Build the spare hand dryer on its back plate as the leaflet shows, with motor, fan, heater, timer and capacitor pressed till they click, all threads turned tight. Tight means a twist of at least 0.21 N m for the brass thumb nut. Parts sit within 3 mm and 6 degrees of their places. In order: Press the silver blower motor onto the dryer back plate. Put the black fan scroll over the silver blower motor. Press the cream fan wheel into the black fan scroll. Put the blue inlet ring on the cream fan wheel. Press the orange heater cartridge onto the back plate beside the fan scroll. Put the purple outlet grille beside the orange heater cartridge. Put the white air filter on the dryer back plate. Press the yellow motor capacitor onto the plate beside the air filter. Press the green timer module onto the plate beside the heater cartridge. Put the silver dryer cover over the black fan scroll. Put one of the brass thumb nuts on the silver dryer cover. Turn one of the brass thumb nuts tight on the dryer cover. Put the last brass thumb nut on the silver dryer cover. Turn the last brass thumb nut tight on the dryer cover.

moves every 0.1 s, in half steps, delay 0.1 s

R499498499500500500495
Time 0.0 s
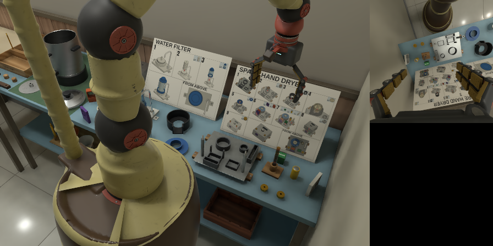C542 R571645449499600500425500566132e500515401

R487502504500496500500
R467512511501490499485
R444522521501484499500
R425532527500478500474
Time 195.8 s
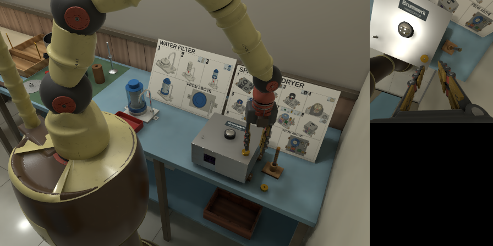C542 R561691435500600501600500502042e496540423

R515500481500464500500
R518500481500464500500
R517500480499464499500
R515500481499464499500
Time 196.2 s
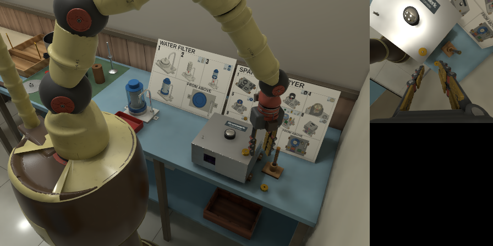C542 R565692431500600501596500529042e498542421

R515498481499464499503
R515500481497464500500
R515502481497464500504
R514508482500466500500
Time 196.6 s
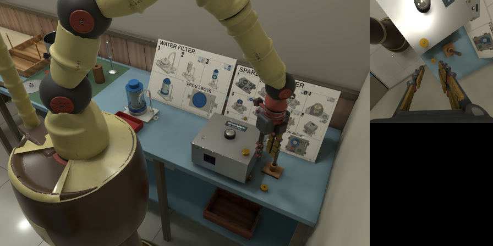C542 R569693427500600500585500553044e501544419

R512516484500470500500
R506532486500476500500
R506546489499482499500
R503564495499488499500
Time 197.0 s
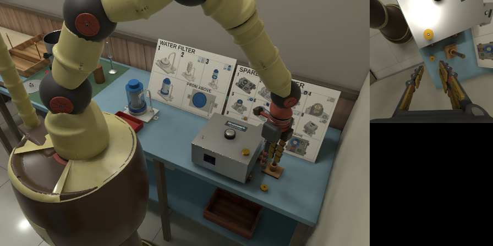C542 R571698425499600500574500567046e504547418

R500578497499492499500
R499584499
R497580500
R497566500
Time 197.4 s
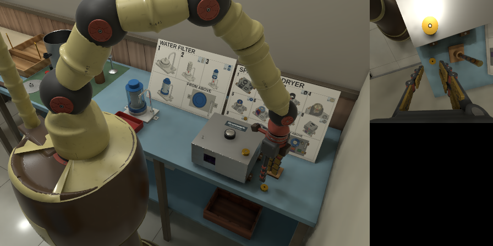C542 R572716424499600499570501571046e511559418

R496552501
R497534500
R496518498
R499504499
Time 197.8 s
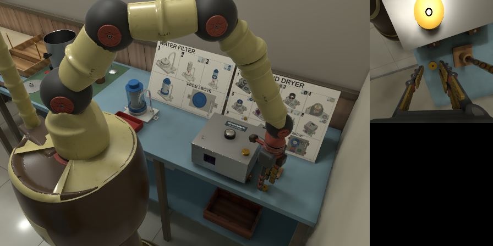C542 R572727424500600499571501571046e516568419

R497500500501500499500
hold
hold
hold
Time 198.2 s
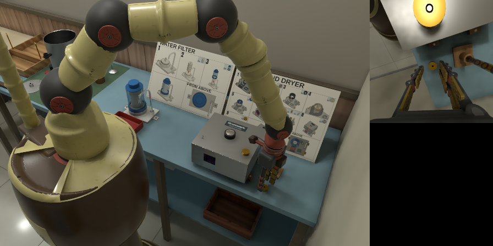C542 R572727424500600500571500571046e516569418

R497500503
R498504504
R501506504
R503506503
R500506503
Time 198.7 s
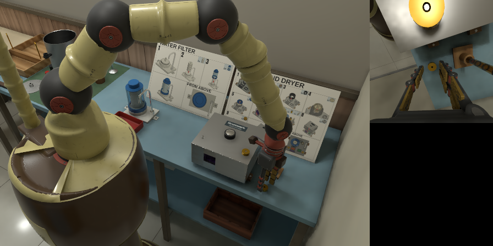C542 R572729424500600500571500571046e517570419

R499508501
R497508500
R496508498
R497508500
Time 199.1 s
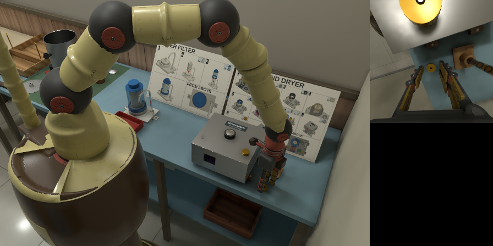C542 R573731425500600500571500571046e518572419

R497508500
R497504500
hold
hold
